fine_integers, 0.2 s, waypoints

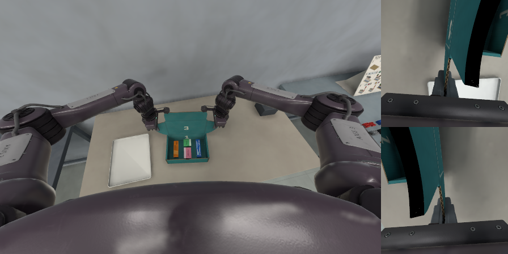R 504 -163 166, 0 7 -100, 100 -3 0, 2. L 505 166 165, 0 -7 -100, -100 -3 0, 2. Base. Camera 126 -3 790, 52 -3 -85, -5 -100 0
50407,-16295,16581,-22153,-21536,-766,223,50509,16633,16468,22166,-21556,754,225,0,0,0

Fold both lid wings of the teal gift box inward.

48540,-15555,16613,-26843,-15561,-935,22,48687,15864,16510,26817,-15638,897,0,15,72,-4
